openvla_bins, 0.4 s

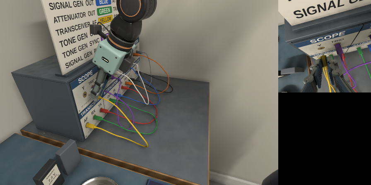R -130 0 511, -45 65 61, 35 -50 79, 14. Camera 440, -3 -86 -51

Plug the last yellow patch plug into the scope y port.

123 127 129 126 126 128 0
